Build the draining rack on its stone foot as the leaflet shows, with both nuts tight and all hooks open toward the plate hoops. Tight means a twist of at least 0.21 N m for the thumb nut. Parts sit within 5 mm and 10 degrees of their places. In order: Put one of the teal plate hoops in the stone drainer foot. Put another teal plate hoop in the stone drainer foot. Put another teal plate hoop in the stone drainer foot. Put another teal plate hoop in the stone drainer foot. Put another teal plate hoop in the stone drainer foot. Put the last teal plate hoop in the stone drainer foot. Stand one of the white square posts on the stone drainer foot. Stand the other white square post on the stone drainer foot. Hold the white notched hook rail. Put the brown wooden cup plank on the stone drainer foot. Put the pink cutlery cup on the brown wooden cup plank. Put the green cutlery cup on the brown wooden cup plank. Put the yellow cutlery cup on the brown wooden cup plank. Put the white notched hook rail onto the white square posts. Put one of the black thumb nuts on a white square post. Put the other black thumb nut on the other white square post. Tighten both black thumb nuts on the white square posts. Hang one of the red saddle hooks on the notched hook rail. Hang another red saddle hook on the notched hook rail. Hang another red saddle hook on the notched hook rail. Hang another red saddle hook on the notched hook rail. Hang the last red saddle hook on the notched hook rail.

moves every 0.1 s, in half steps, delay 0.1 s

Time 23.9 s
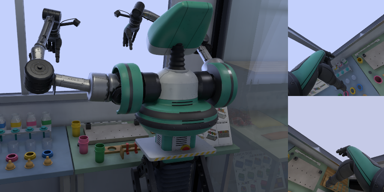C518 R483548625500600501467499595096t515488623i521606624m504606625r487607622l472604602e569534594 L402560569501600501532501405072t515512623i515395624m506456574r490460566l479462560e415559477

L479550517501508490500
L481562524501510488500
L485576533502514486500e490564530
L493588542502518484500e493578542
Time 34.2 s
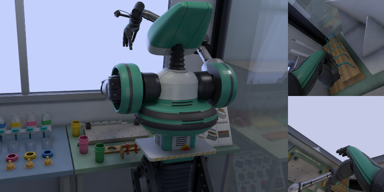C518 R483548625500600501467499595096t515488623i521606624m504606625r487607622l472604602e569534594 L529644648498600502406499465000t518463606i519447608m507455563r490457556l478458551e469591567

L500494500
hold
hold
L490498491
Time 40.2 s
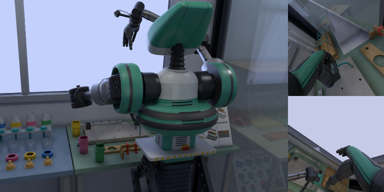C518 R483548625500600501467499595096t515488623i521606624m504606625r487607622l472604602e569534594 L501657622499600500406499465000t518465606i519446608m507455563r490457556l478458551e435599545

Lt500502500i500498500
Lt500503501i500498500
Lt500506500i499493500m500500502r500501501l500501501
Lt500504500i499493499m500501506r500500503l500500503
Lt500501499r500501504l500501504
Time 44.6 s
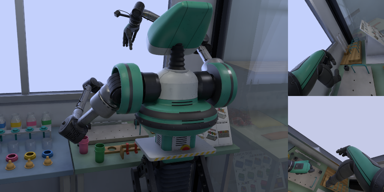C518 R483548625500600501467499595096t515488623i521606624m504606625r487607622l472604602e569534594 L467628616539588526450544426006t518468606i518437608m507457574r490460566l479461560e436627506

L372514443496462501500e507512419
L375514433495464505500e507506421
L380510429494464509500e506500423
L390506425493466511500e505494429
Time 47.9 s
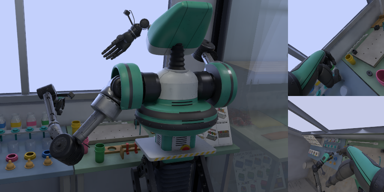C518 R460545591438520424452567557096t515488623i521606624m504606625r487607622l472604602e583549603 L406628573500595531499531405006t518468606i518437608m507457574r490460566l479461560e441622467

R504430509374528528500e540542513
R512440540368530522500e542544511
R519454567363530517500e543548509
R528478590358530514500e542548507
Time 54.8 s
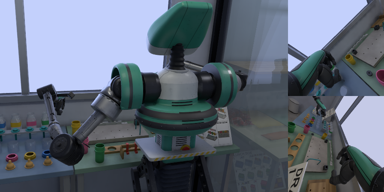C518 R523614634483599501401483504020t516521607i517569607m506544575r491540566l479538560e627581596 L406628573500595531499531405006t518468606i518437608m507457574r490460566l479461560e441622467

R537548524500482492500t500500499i501496498m500500499r499500499l500501499
R537548524500482494500t499495500i500498500r499500500
R537548524500484494500t500499500
R536546526500484492500t500503500r500500501
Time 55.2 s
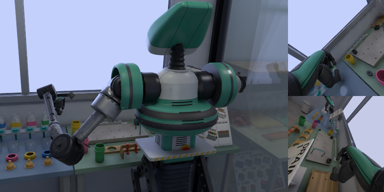C518 R531625640488599499401488491016t517523606i518565607m506544574r490540565l479539559e626584596 L406628573500595531499531405006t518468606i518437608m507457574r490460566l479461560e441622467

R536546526502482492500m500500501
R535546524502482492500i500498499
R535548524502484492500t501508497i502492496m500500498r500500498l500500499
R535546524502484492500t500502500i500501500m499500500r501500500l500500501
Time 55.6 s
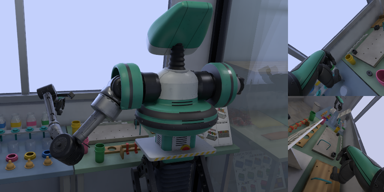C518 R539635646494600499403494478011t517527606i518563607m506544574r490540566l479539559e623587597 L406628573500595531499531405006t518468606i518437608m507457574r490460566l479461560e441622467

R534544521500484492500t500502500i500499500r500501500l501500500
R526538517502488494500t500498502i499504502m500500501r500500501l501500501e483504510
R517534513501492496500
R511526507501496498500
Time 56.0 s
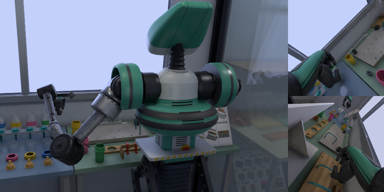C518 R545643650498600499405498469008t517530606i518562607m506543574r490540566l479539559e620589598 L406628573500595531499531405006t518468606i518437608m507457574r490460566l479461560e441622467

R504522501
R500518500
R500518500
R500512500
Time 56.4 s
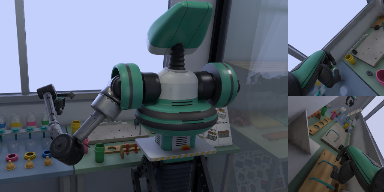C518 R546648651499600500406499467009t517529607i518564608m506544574r490540566l479539560e619591598 L406628573500595531499531405006t518468606i518437608m507457574r490460566l479461560e441622467

R500508500
hold
hold
hold
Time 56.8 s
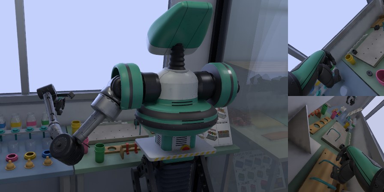C518 R546650651499600500406499467009t517529607i518564608m506544574r490540566l479539560e619591598 L406628573500595531499531405006t518468606i518437608m507457574r490460566l479461560e441622467

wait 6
R500504500t500502500i500498500
R500510500t500502499r500500499l500500499
R499518502t500502500r499500500l500499500
R501520502t500502499i500498499r500500499
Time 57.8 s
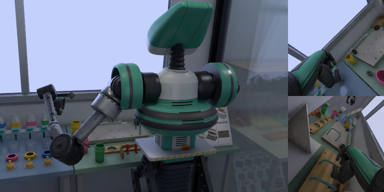C518 R546651651499600500406499467007t518531606i518563608m506544574r490540566l479539560e618592598 L406628573500595531499531405006t518468606i518437608m507457574r490460566l479461560e441622467

R501518502t500500501i499500500r500500501
R500512500502500501500i500500501
Rt500499500l500501500
hold
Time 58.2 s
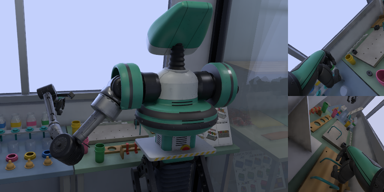C518 R546655652499600500406499467006t518532607i518562608m506544574r490540566l479538560e618593598 L406628573500595531499531405006t518468606i518437608m507457574r490460566l479461560e441622467

hold
Rt500505500i500494499
hold
Ri501494500
Ri501495500
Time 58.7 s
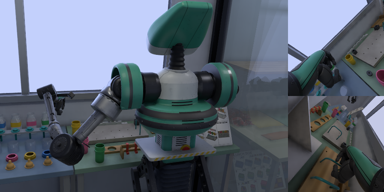C518 R546655652499600500405499467001t517535606i518558608m506543574r490540567l479539560e618593598 L406628573500595531499531405006t518468606i518437608m507457574r490460566l479461560e441622467

Rt500501500i501495500
Rt500499500i500498500
Rt500500499i500498499r500500499
Rt501503497i501497497m500500497r500500497l500500498
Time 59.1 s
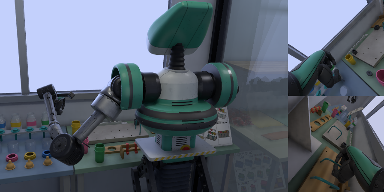C518 R546655652499600500405499467000t517536607i519554609m506543574r490540567l479539560e618593598 L406628573500595531499531405006t518468606i518437608m507457574r490460566l479461560e441622467

Rt501504497i501496497l501500497
Rt501505498i501495498m500500497r500500497
Rm500500497r500500497l501501497
Rm500500497r500500497
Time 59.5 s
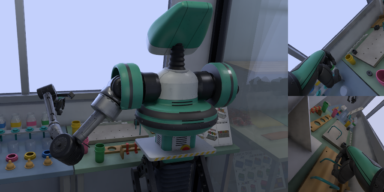C518 R546655652499600500405499467000t518536605i520553607m506544571r490540564l479539557e618593598 L406628573500595531499531405006t518468606i518437608m507457574r490460566l479461560e441622467

Rt500505498i500495497m500500497r500500497l500500498
Rm500500497r500500497l500500498
Rm500500497l500500498
R500498500m500500497r500501497l500501498
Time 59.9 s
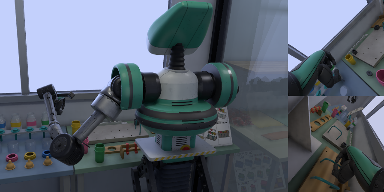C518 R546655652499600500405499467000t518536606i519553608m506544567r490540560l479540554e618593598 L406628573500595531499531405006t518468606i518437608m507457574r490460566l479461560e441622467

R500492500
R500482500m500501498l500501498
R500472500r500501499
R500462500
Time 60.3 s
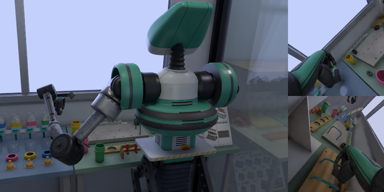C518 R546654652499600500406499467000t518536606i519553608m506544564r490541557l478541552e618593598 L406628573500595531499531405006t518468606i518437608m507457574r490460566l479461560e441622467

R500454500
R500456500r499502499e505478503
R500466500
R500480500
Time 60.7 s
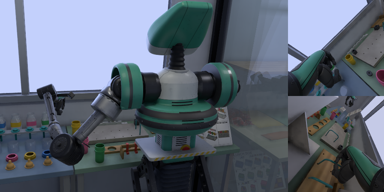C518 R546644652499600501405499467000t517536606i519553608m506545563r490542556l478542551e620588598 L406628573500595531499531405006t518468606i518437608m507457574r490460566l479461560e441622467

R500490500
hold
hold
R500500500
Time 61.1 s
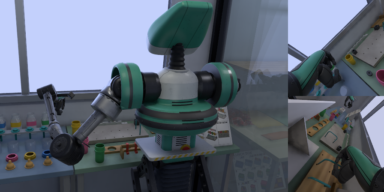C518 R546642652499600500405499467000t517536606i519553608m506545563r490543556l478542551e620588598 L406628573500595531499531405006t518468606i518437608m507457574r490460566l479461560e441622467

R496494499
R489482495
R475462487
R458444480501502498500
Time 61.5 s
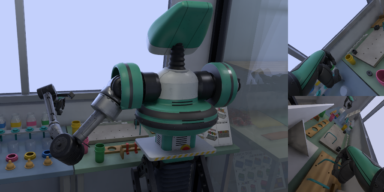C518 R543638650499600500406499467000t517536606i519553608m506545563r490543556l478542551e620587599 L406628573500595531499531405006t518468606i518437608m507457574r490460566l479461560e441622467

R439440471
R421448462
R409466455500502500500e466488518
R398482450e457490520
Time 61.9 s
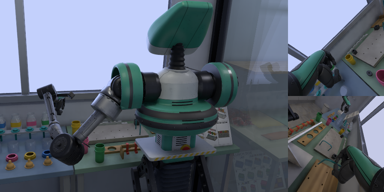C518 R528628642500600501405500469000t517536606i519553608m506545563r490543556l478542551e615584602 L406628573500595531499531405006t518468606i518437608m507457574r490460566l479461560e441622467

R392494448e447498519
R390498448e439502519
R390498446500502500500e436500516
R393498444e428498514
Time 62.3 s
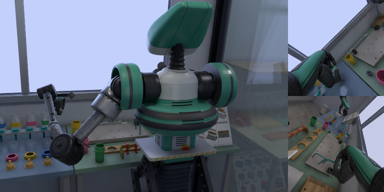C518 R508627632500600500405500469000t517536606i519553608m506545563r490543556l478542551e605584605 L406628573500595531499531405006t518468606i518437608m507457574r490460566l479461560e441622467

R392498446e425496509
R392500446501502502500
R390498446
R390498446502502501500
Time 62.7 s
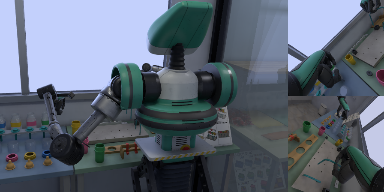C518 R485627620500600500405500470000t517536606i519553608m506545563r490543556l478542551e589583606 L406628573500595531499531405006t518468606i518437608m507457574r490460566l479461560e441622467

R392500446e406490489
R392502448500502500500e403488482
R398510450
R405528452502502501500
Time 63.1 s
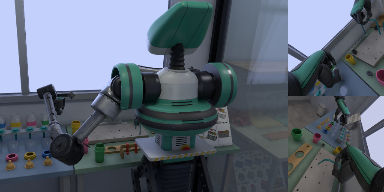C518 R459628607501600500404501471000t517536606i519553608m506545563r490543556l478542551e563582602 L406628573500595531499531405006t518468606i518437608m507457574r490460566l479461560e441623467

R420548460
R438568469501502502500
R460572481
R476562489
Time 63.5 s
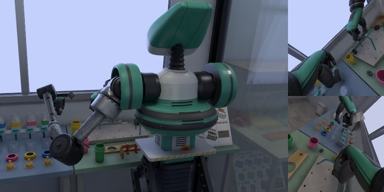C518 R446639600501600500404501472000t517537606i519553608m506545563r490543556l478542551e551586596 L405628573500595531499531405006t518468606i518437608m507457574r490460566l479461560e441623467

R491546495
R498528499
R502514501
hold
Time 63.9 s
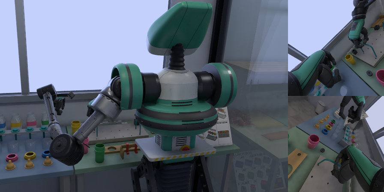C518 R444647599501600501404501472000t517537606i519553608m506545563r490543556l478542551e547591592 L406628573500595531499531405006t518468606i518437608m507457574r490460566l479461560e441623467

R500500500
hold
hold
hold
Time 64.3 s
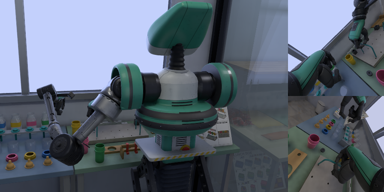C518 R444648599501600501404501472000t517537606i519553608m506545563r490543556l478542551e547591592 L406628573500595531499531405006t518468606i518437608m507457574r490460566l479461560e441623467

hold
hold
hold
hold
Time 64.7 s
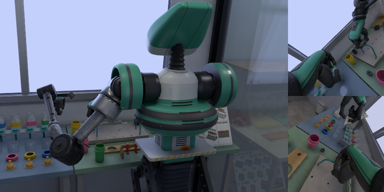C518 R444648599500600501404501472000t517537606i519553608m506545563r490543556l478542551e547591592 L406628573500595531499531405006t518468606i518437608m507457574r490460566l479461560e441623467

hold
R499496504500502500500
R498494508
R498496508
R499502504502502501500
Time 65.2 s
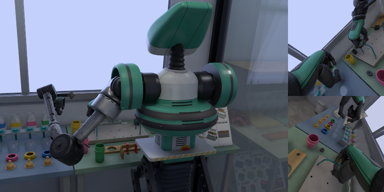C518 R443647600500600501404501473000t517537606i519553608m506545563r490543556l478542551e547591591 L406628573500595531499531405006t518468606i518437608m507457574r490460566l479461560e441623467

hold
hold
hold
hold
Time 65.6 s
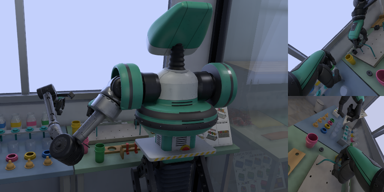C518 R443648601500600502403501474000t517537606i519553608m506545563r490543556l478542551e547591592 L406628573500595531499531405006t518468606i518437608m507457574r490460566l479461560e441623467

hold
hold
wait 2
R502504499498498501500e500498500
R502510499
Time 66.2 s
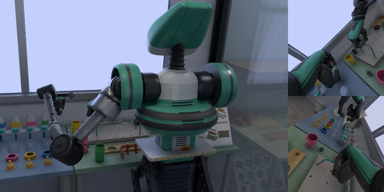C518 R443648601500600501403501474000t517537606i519553608m506545563r490543556l478542551e547591592 L406628573500595531499531405006t518468606i518437608m507457574r490460566l479461560e441623467

R500512500
R500512500
R500508500
R500508500
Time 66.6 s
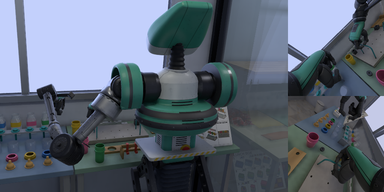C518 R443650601500600501404500473000t517537606i519553608m506545563r490543556l478542551e547592591 L406628573500595531499531405006t518468606i518437608m507457574r490460566l479461560e441622467

R498508499
R498508499
R500504500
hold
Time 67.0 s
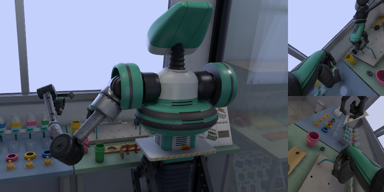C518 R443652601500600501404500473000t517537606i519553608m506545563r490543556l478542551e546592590 L406628573500595531499531405006t518468606i518437608m507457574r490460566l479461560e441622467

hold
R500502500
R500508500
R501514498
R502516499
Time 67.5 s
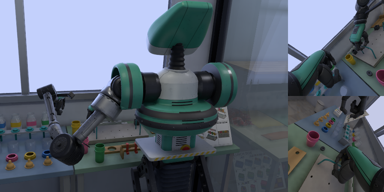C518 R443653601500600501404500473000t517537606i519553608m506545563r490543556l478542551e546593590 L406628573500595531499531405006t518468606i518437608m507457574r490460566l479461560e441622467

R502514501
R500510500t501504499i501496498
Rt500501499i500499499
R500502500t500499500i500501500
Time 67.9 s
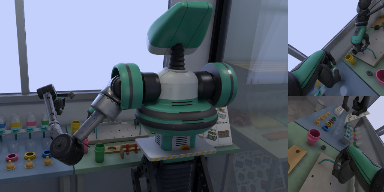C518 R443656601500600501404500473000t517536606i519553608m506545563r490543556l478542551e546594589 L406628573500595531499531405006t518468606i518437608m507457574r490460566l479461560e441622467

Rt500499500i500501500
Rt500498500i500502500
Rt500497500i500502500
Rt500494501i499507500m500500502r500499501l500499501
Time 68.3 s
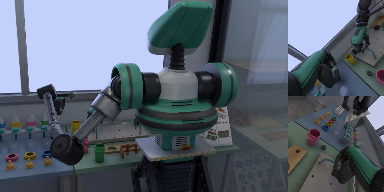C518 R443656601500600501404500473000t517535606i519554608m506545563r490543556l478542551e545595589 L406628573500595531499531405006t518468606i518437608m507457574r490460566l479461560e441622467

Rt500496501i499507500m500499505r500499502
Rt500499500m500498507r500498506l501498505
Rm500499507r500499504l501499504
Ri500501500m500500505l501498504
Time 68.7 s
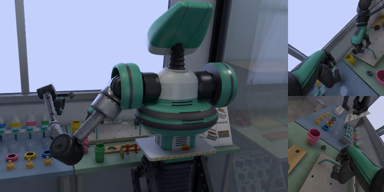C518 R443656601500600501404500473008t517530607i518562608m506543568r490541559l478540553e545595589 L406628573500595531499531405006t518468606i518437608m507457574r490460566l479461560e441622467

Rt500501500r500498503l500500504
Rm500501502r500498503
Rr500499503l501500502
Rm500500501l501500501
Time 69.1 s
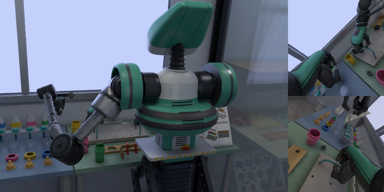C518 R443656601500600501404500473007t517531606i518563608m506543573r490539563l478539558e545595589 L406628573500595531499531405006t518468606i518437608m507457574r490460566l479461560e441622467

R500498500r500501501
R500492500r500501501
R502484501r500501501
R508472502
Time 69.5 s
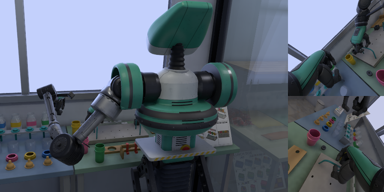C518 R443655601500600501404500473007t517531606i518563608m506543574r490540565l479539559e546594589 L406628573500595531499531405006t518468606i518437608m507457574r490460566l479461560e441622467

R515464506t500498500i499502500
R533460517
R555464527498498499500e560484539
R579476538e579488544
